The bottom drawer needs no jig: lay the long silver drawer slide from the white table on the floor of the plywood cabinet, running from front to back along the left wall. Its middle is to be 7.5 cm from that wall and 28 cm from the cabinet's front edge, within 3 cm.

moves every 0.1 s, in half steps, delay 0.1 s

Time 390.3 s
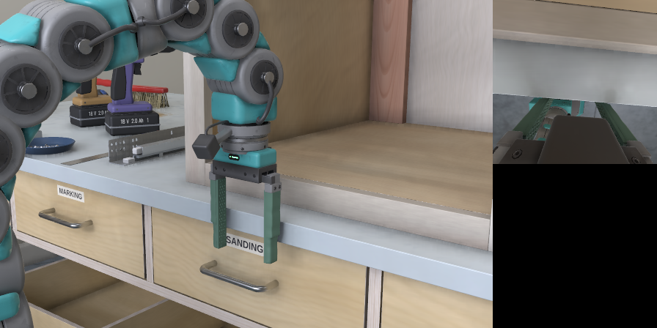C513 R500582466500600500576500435080e452508431

hold
R500494500
R500482500e500482500
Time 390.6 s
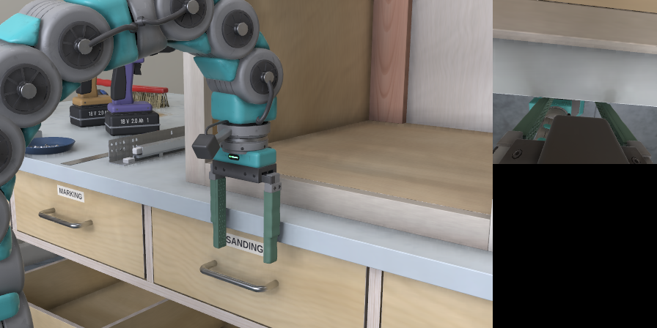C513 R499582467500600500576500435080e451508431

R501466498e500464500
R501452498e500454500
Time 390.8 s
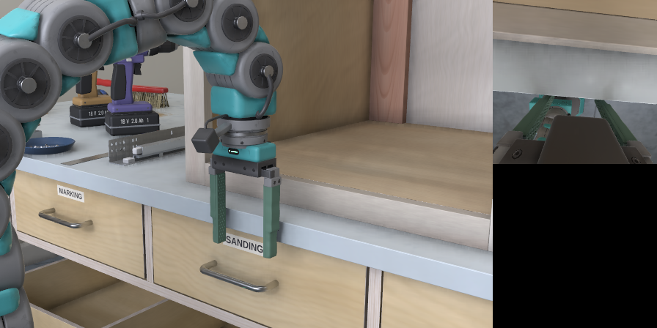C513 R500578466500600500576500435080e451504431

R500446500e500454500
R500452500e500456500
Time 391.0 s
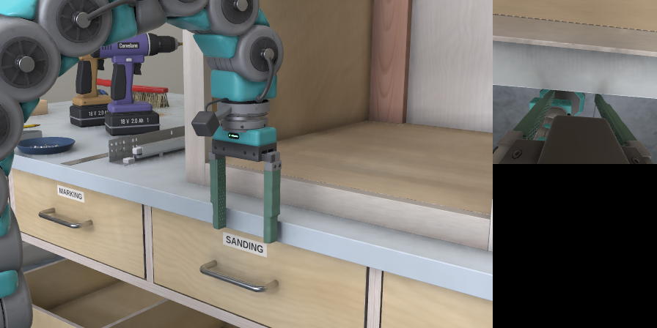C513 R499572467500600500576500435080e451499431

R501456498e500458500
R501460498e500460500
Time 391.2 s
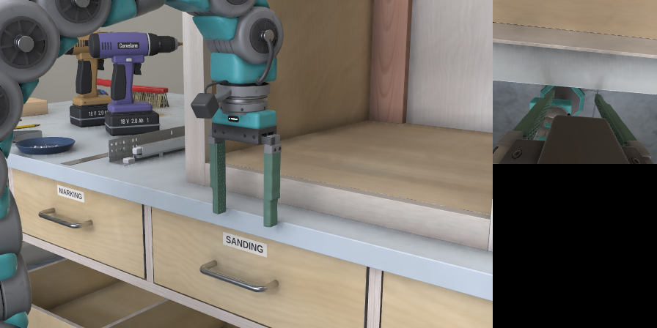C513 R500567467500600500576500435080e451495431

R501466498e500462500
R500480500e500472500
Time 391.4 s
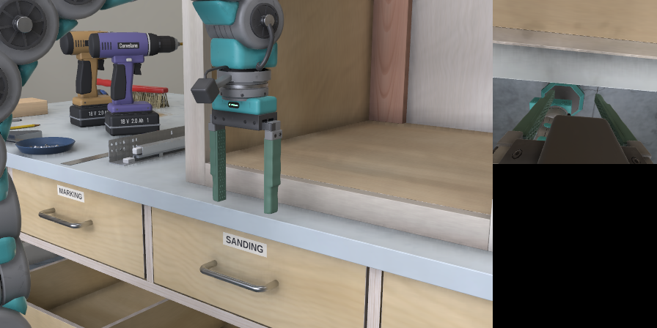C513 R500564466500600500576500435080e451490431

hold
hold
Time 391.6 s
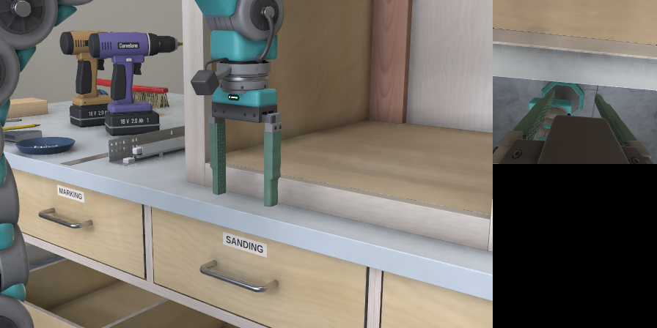C513 R500563467500600500576500435080e452489431

hold
hold
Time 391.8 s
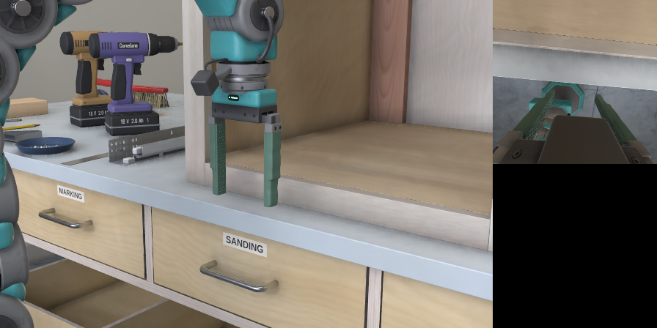C513 R500563467500600500576500435080e451489431

R500498500
R492494512504500498500
R484488528506500494500
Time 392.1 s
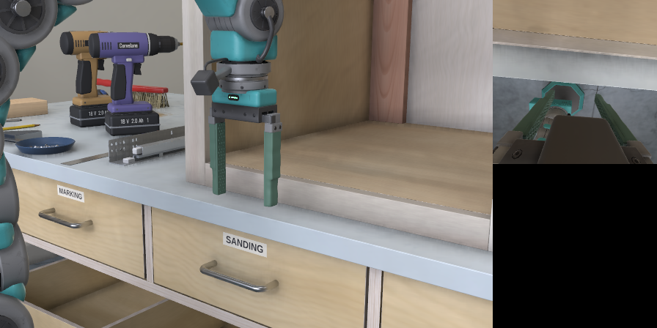C513 R499563467500600500576500435080e451489431

R475484543509500494500
R465480554511500490500
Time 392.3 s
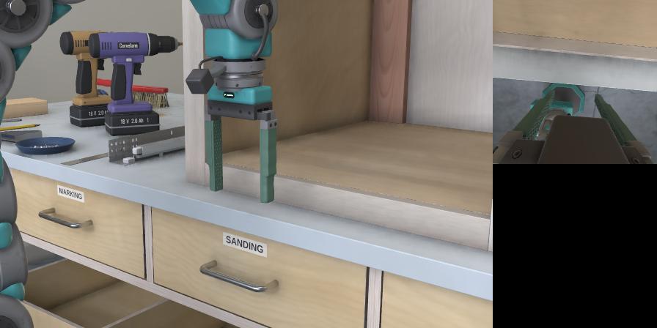C513 R497561471503600503576500435080e448488432

R455476566512500489500
R446474577514500490500
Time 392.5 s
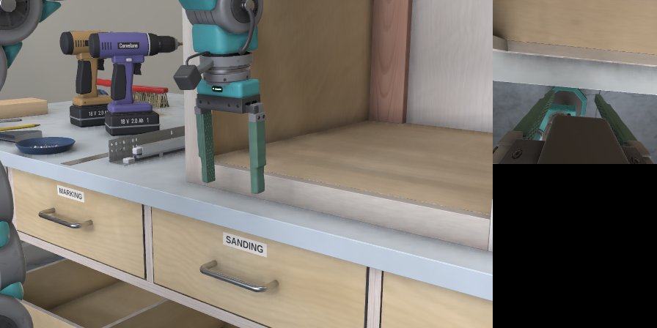C513 R493559478507600507576499435080e442488433

R440476582515500491500
R437476583514500490500
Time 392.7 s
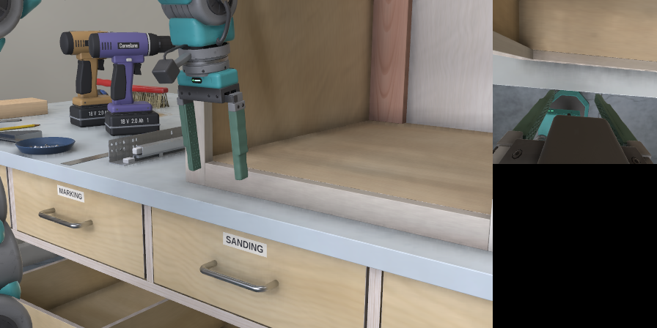C513 R488557484510599510576499435080e439488435

R434480584513500492500
R432484582512498493500
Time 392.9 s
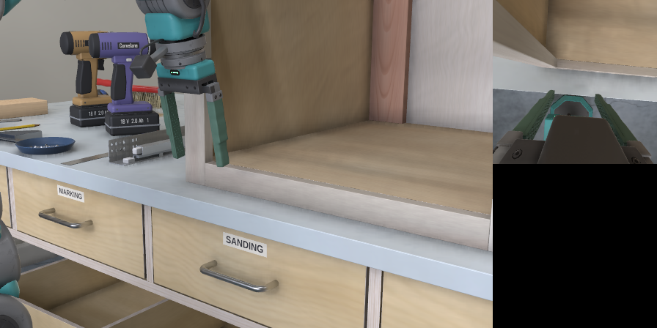C513 R480554496515598516576499435080e429488439

R432486582509498494500e462504525
R434488584509500494500e472504529
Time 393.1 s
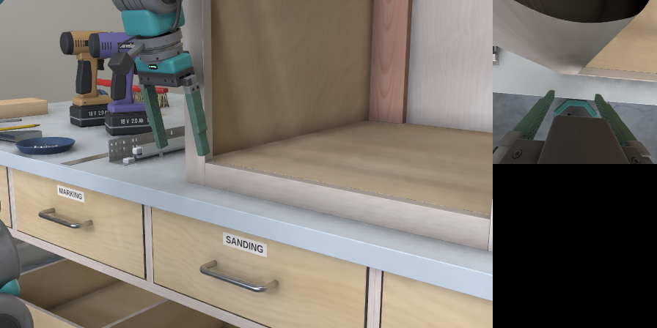C513 R472552504518596519576499435080e424488443

R436490585509498497500e478504534
R439490587509498497500e477506542
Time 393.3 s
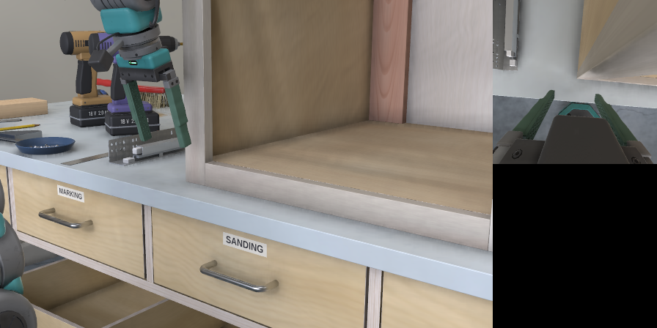C513 R465551514520596522576499435080e421489447

R445492593509498494500e475510553
R453494598509498494500e479514562
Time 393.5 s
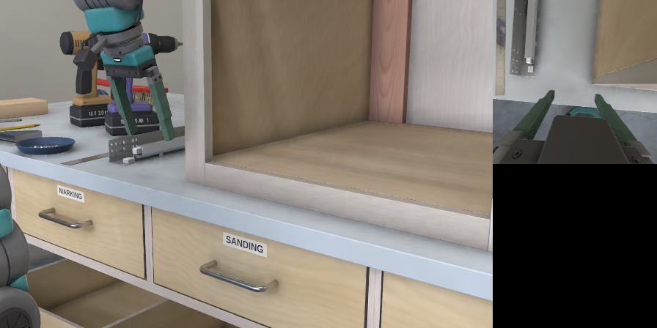C513 R458550523522594525576499435080e418490452

R469496604510498495500
R485496607513496494500
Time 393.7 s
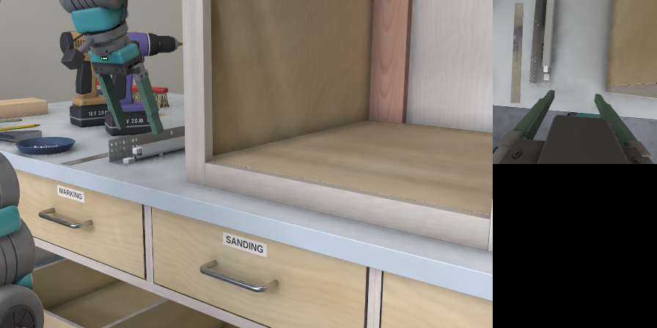C513 R453550534524593527577499436080e417492460

R503498609513496492500
R519498607514496490500
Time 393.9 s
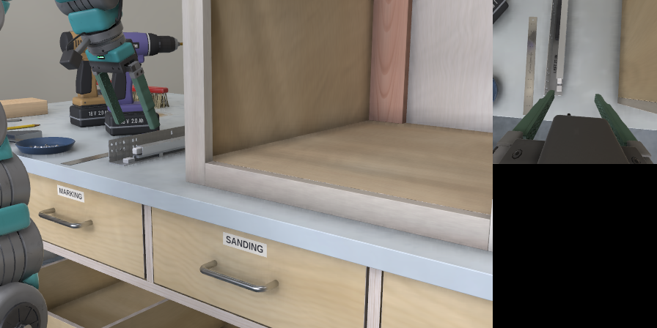C513 R452549546526591531578499437080e418494469

R535502604515496491500
R546502601515498491500
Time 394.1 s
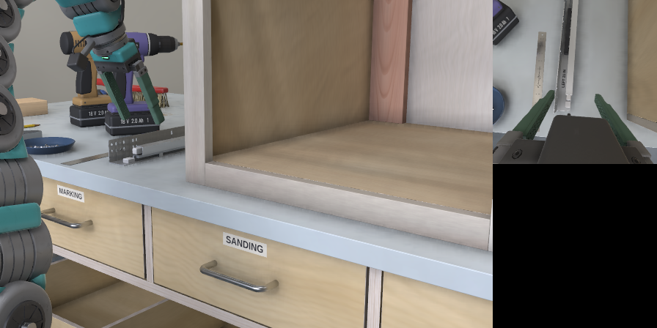C513 R454550558529589535578499438080e420497476

R554504597515498491500
R557504592513498492500
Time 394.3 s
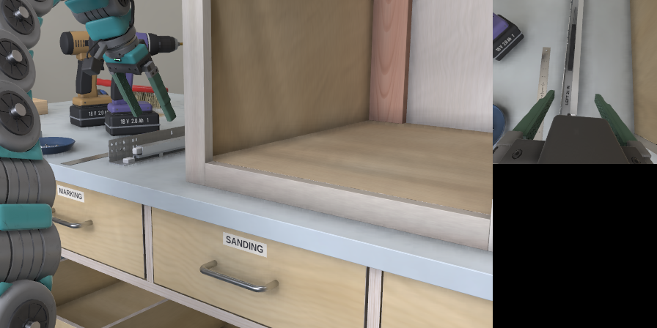C513 R458550566531587538578499438080e422498480

R556506579512498493500
R553506570512498493500
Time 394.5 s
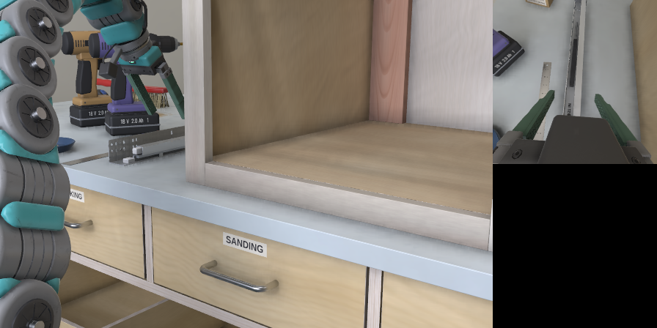C513 R465551579534584543579500439080e430503491

R545504555509500494500
R541502548509500494500
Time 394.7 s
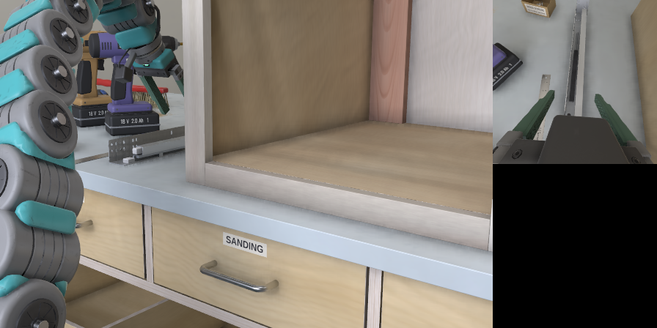C513 R470552586535582545579500439080e434507496

R531500537
R523502527504500498500
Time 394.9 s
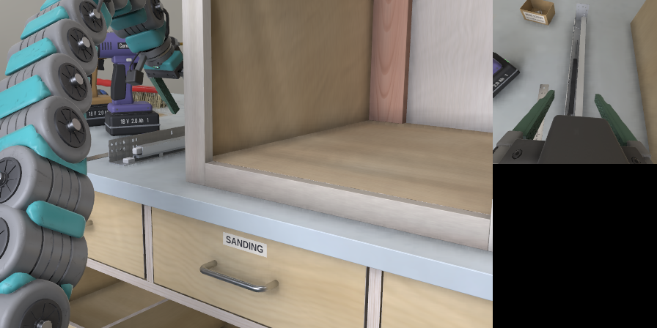C513 R474552591537580547579500439080e437509499

R515498514504500498500
R505496503
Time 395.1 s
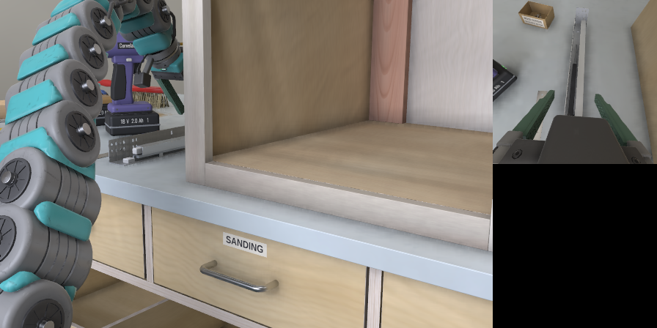C513 R476553593537580548579500439080e438510501

hold
hold
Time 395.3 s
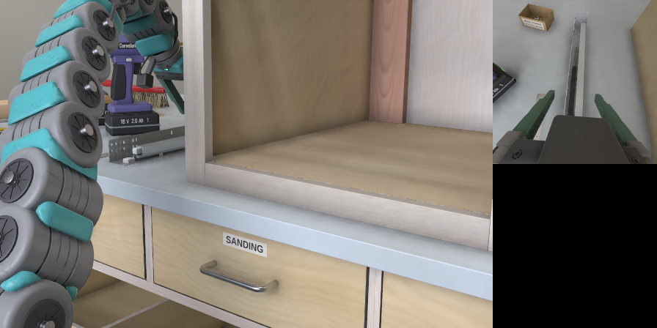C513 R476553594538579548579500439080e438510501

hold
hold
R500494496
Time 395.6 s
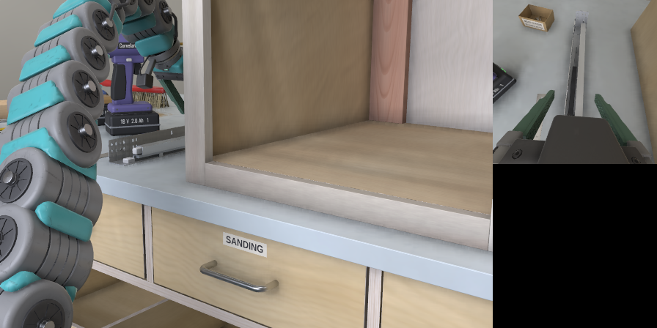C513 R476553594538579549579500439080e438510501

hold
R500496496
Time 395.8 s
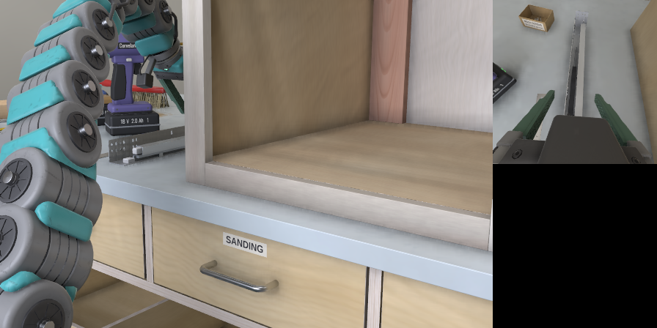C513 R476552593538579549579500439080e438510501

hold
hold
R508508510
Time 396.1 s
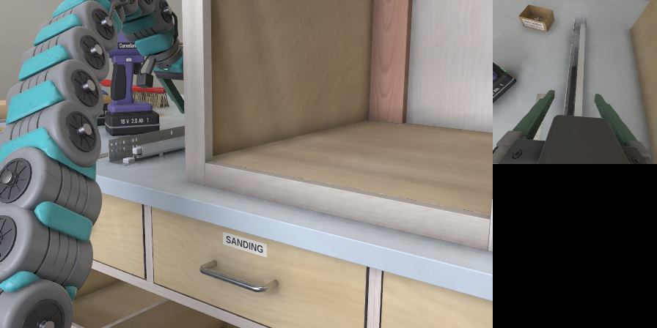C513 R476552593538579549579500439080e438510500

R517520521
R524534530
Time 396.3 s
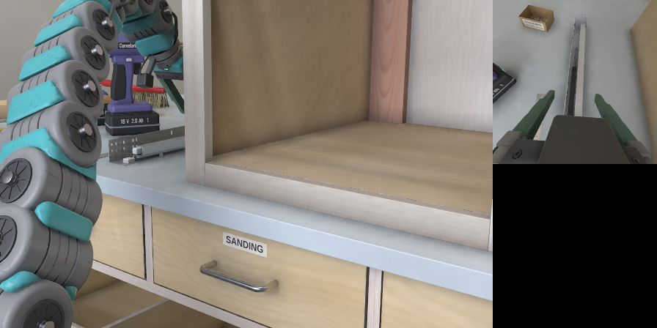C513 R477554595538579549579500439080e440512503

R525542531
R522542529
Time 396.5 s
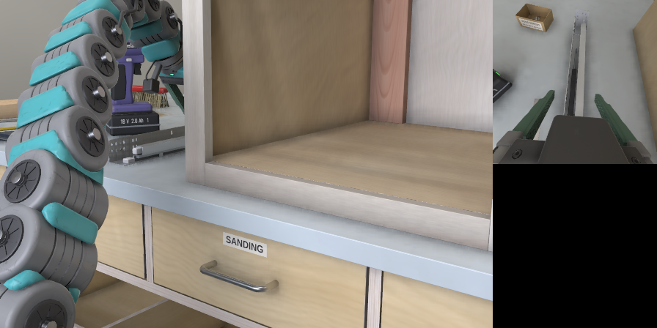C513 R479556598538579549579500439080e441514505

R517536521
R513528513
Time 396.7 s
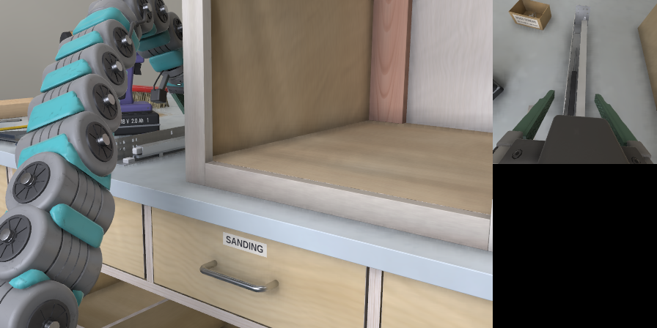C513 R482562602537579549579500439080e444518509

R509522508
hold
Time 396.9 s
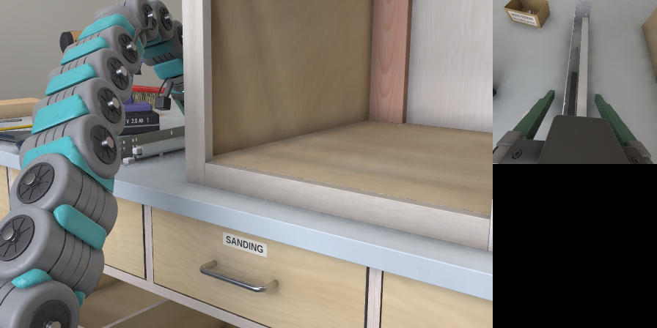C513 R484565603537579548579500439080e445519510

R501502498
hold
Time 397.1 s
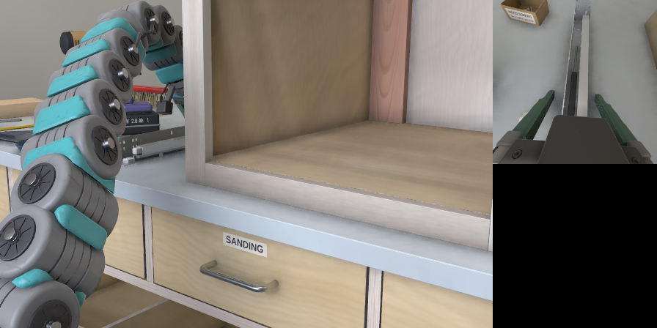C513 R484566604538579549579500439080e445520510

hold
R500498500500500500460
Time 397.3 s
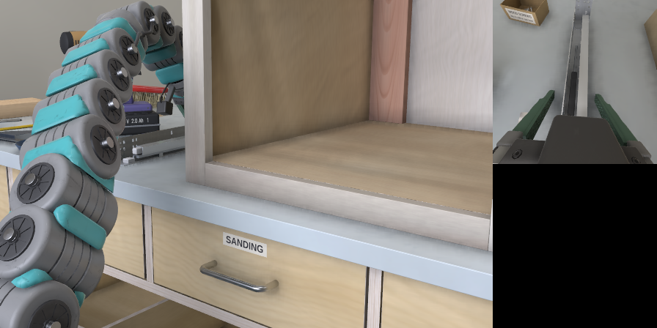C513 R484567604538579549579500439080e445520510

R501498498500500500460
R499498497500500500460
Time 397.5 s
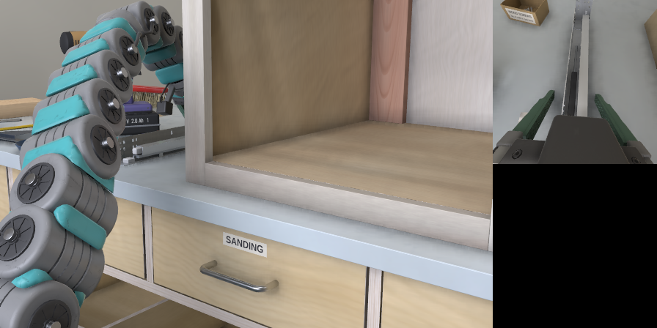C513 R484567604538579549579500439080e445520510

R499496497
hold
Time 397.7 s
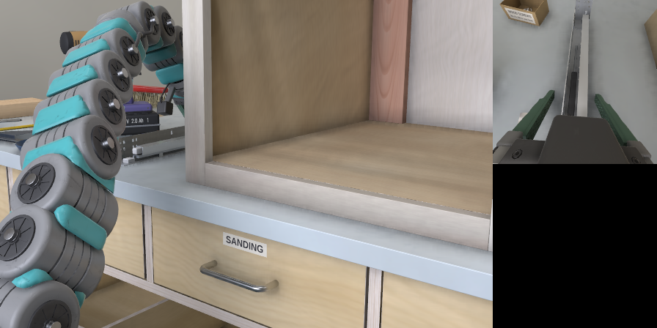C513 R484567604538579548579500439080e445520510

R501498498500500500460
R501498498500500500460
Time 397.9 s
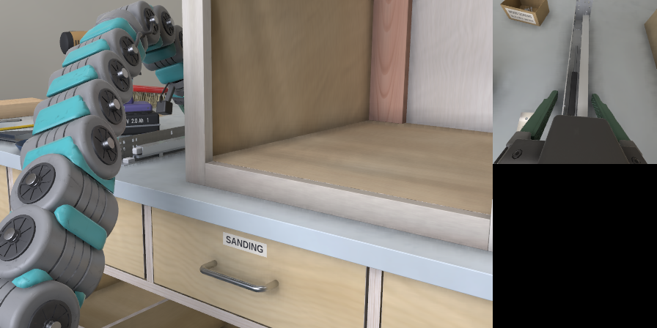C513 R484567604538579548579500439058e445520510

R501498498500500500460
R499498497502500501460
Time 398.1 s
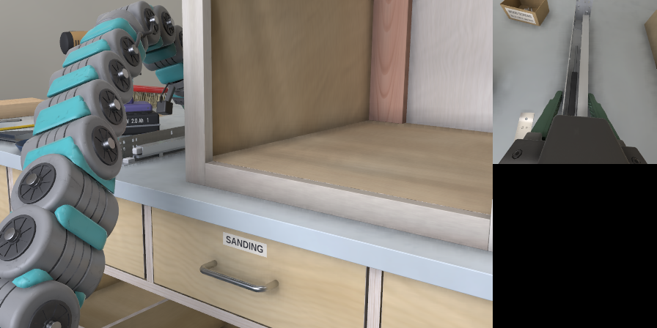C513 R484567604538579548579500439042e445520510

R498498499502500501490
R499496497500500500490
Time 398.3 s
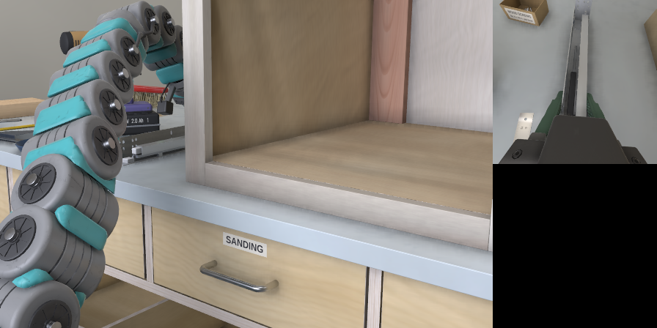C513 R484567604537579548579500439042e445520510

R498484496500500500490
R495472492
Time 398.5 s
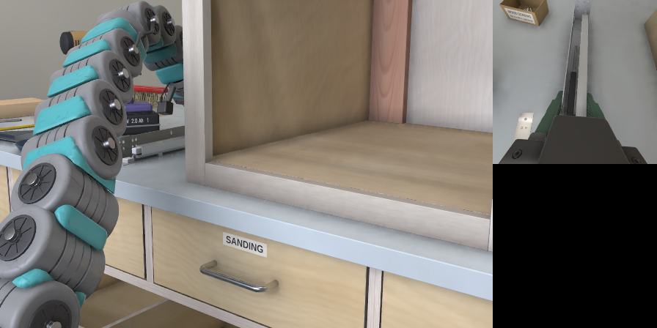C513 R484567604538579548579500439042e445520510

R490456486
R487452480
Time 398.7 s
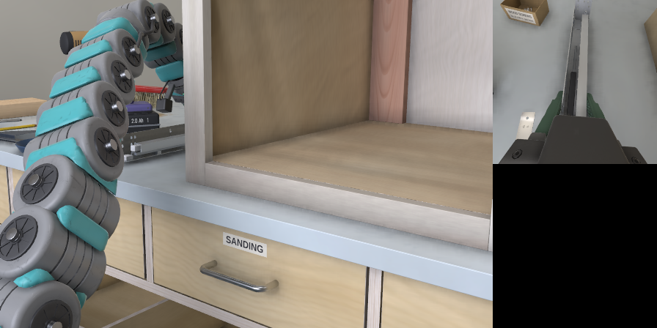C513 R483565603537580547579500439042e446519510

R483450475
R485462476
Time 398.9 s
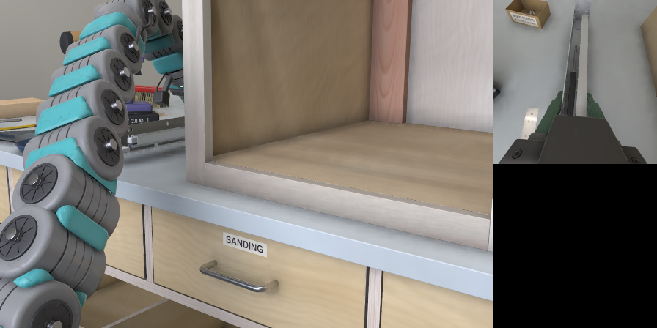C513 R482560601537580548579500439042e444516507

R490478486
hold
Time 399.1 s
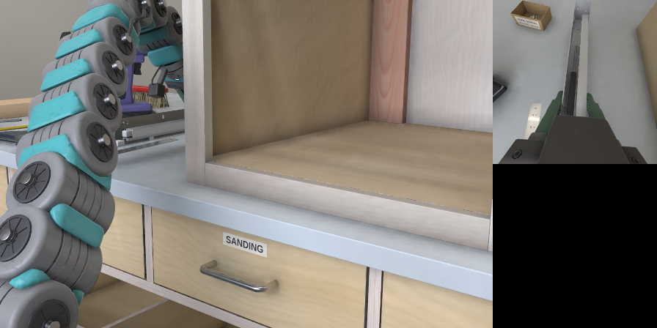C513 R480557599537579548579500439042e443514506

hold
hold
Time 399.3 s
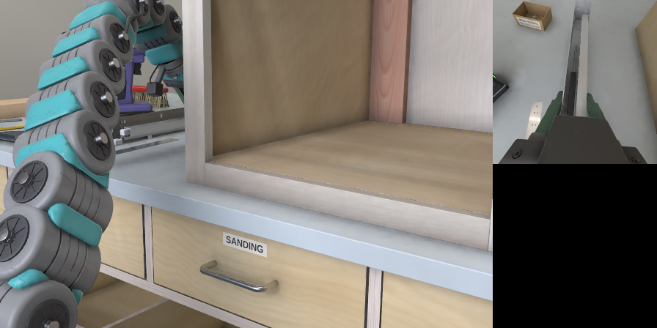C513 R480557599537579548579500439042e443515506

R491488480501498498500
R481488459501494498500
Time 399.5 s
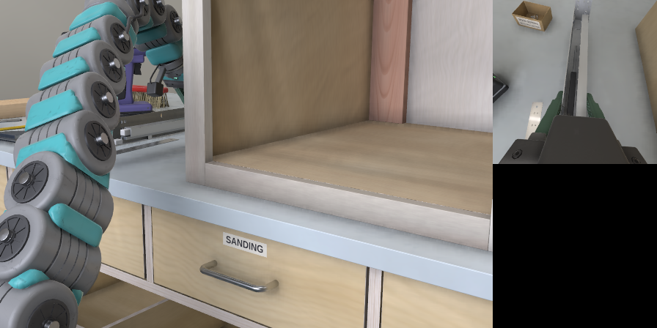C513 R480557599537579548579500439042e441513504

R475486436501492498500
R472486422500492500500
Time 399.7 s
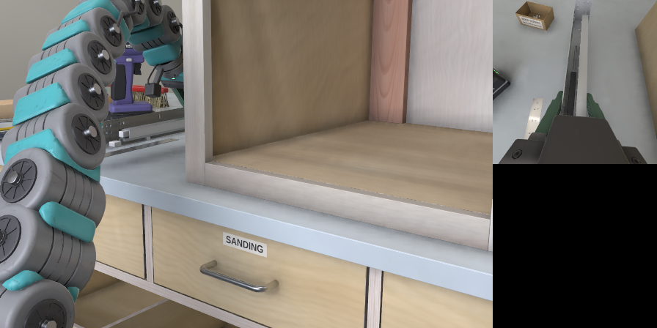C513 R478557594536578551581500442042e436508496

R465488411497488501500
R463490400497484501500
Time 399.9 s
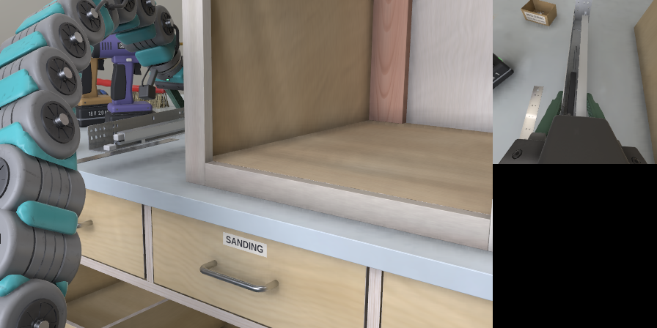C513 R474556585534578552584500445042e431503487

R464488393497484501500
R465488392497484501500
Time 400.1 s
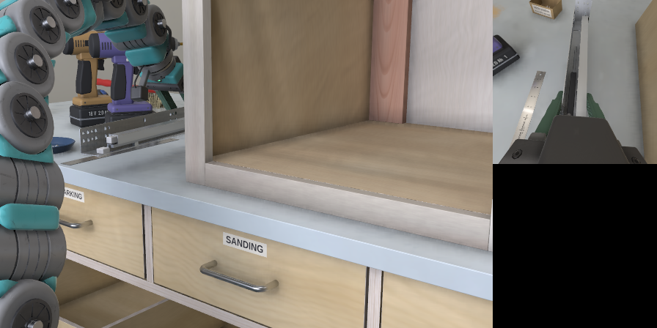C513 R471556577531578555587500450042e429501481

R467488393497482501500
R468492391497482501500
